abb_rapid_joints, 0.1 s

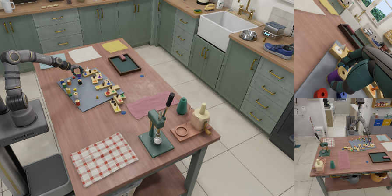R joints -83 32 -52 108 -15 9 51, 500 280 40, 21 3 -98, 97 14 21, 30, tips 13 18 104, 20 61 105, 5 61 105. Torso joints 522. Base. Camera 222 -1269 1084, 39 65 -65, 87 -48 4
MoveAbsJ [-82.8,31.7,-52.0,108.0,-15.0,9.2,50.7], vmax, fine, tool0;
g_MoveTo 30.5;
Set_thumb [12.9,17.7,104.2];
Set_index [20.2,60.5,105.3];
Set_middle [5.2,61.1,105.3];
Set_torso [522.2];
Set_base [0.0,0.0,0.0];

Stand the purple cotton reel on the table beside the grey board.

g_MoveTo 23.3;
Set_thumb [12.9,21.6,104.2];
Set_index [20.2,56.5,105.3];
Set_middle [5.2,56.7,105.3];
Set_base [0.1,0.0,0.0];
